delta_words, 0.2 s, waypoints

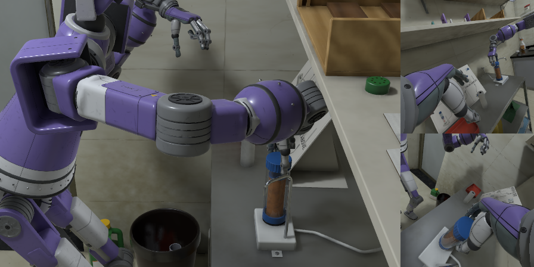R 183 690 1096, 0 100 -1, -14 1 99, 68, tips 15 5 124, 24 88 125, 6 88 125, -10 41 63. L -26 596 1555, 20 87 -46, -80 41 43, 81, tips 15 1 124, 24 -95 126, 6 -95 125, -10 -41 66. Base. Camera 890, 0 49 87, 100 0 0

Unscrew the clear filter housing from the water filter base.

R up 1 away 1 cw 25 open 1t500500500i500500500m500500500r500499503 L right 0 tipaway 0 close 1t500501501i500500500m500500500r500500500 B500500500
